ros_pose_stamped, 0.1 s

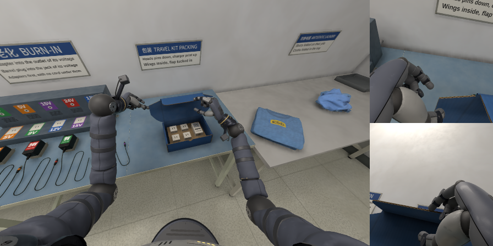R 615 -41 218, 46 87 -19, 25 8 97, 23, tips 14 21 124, 16 75 126, 6 44 73, -10 40 67, -22 40 57. L 607 210 220, 42 -57 -71, -81 -59 0, 23, tips 15 -21 124, 15 -73 125, 7 -44 74, -10 -40 66, -22 -39 59. Head 1 46. Camera 130 2 588, 70 2 -72, 3 -100 0
right_pose: {position: {x: 0.6152, y: -0.0413, z: 0.2178}, orientation: {x: 0.254, y: 0.727, z: 0.631, w: 0.095}}
right_gripper: {position: 0.0233}
right_thumb: {thumb_x: 0.0144, thumb_y: 0.0209, thumb_z: 0.1241}
right_index: {index_x: 0.0160, index_y: 0.0748, index_z: 0.1259}
right_middle: {middle_x: 0.0062, middle_y: 0.0437, middle_z: 0.0729}
right_ring: {ring_x: -0.0097, ring_y: 0.0395, ring_z: 0.0670}
right_little: {little_x: -0.0218, little_y: 0.0399, little_z: 0.0571}
left_pose: {position: {x: 0.6068, y: 0.2103, z: 0.2202}, orientation: {x: 0.824, y: -0.417, z: 0.342, w: 0.171}}
left_gripper: {position: 0.0228}
left_thumb: {thumb_x: 0.0149, thumb_y: -0.0205, thumb_z: 0.1239}
left_index: {index_x: 0.0146, index_y: -0.0730, index_z: 0.1249}
left_middle: {middle_x: 0.0066, middle_y: -0.0437, middle_z: 0.0740}
left_ring: {ring_x: -0.0097, ring_y: -0.0403, ring_z: 0.0656}
left_little: {little_x: -0.0217, little_y: -0.0389, little_z: 0.0591}
head: {pan: 0.025, tilt: 0.801}

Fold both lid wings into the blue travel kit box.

right_pose: {position: {x: 0.6159, y: -0.0411, z: 0.2167}, orientation: {x: 0.254, y: 0.727, z: 0.631, w: 0.093}}
right_gripper: {position: 0.0227}
right_thumb: {thumb_x: 0.0146, thumb_y: 0.0207, thumb_z: 0.1241}
right_index: {index_x: 0.0145, index_y: 0.0734, index_z: 0.1250}
right_middle: {middle_x: 0.0060, middle_y: 0.0437, middle_z: 0.0743}
right_ring: {ring_x: -0.0098, ring_y: 0.0403, ring_z: 0.0714}
right_little: {little_x: -0.0216, little_y: 0.0398, little_z: 0.0579}
left_pose: {position: {x: 0.6073, y: 0.2103, z: 0.2198}, orientation: {x: 0.824, y: -0.417, z: 0.342, w: 0.172}}
left_gripper: {position: 0.0232}
left_thumb: {thumb_x: 0.0147, thumb_y: -0.0197, thumb_z: 0.1239}
left_index: {index_x: 0.0144, index_y: -0.0731, index_z: 0.1249}
left_ring: {ring_x: -0.0097, ring_y: -0.0404, ring_z: 0.0658}
left_little: {little_x: -0.0213, little_y: -0.0389, little_z: 0.0584}
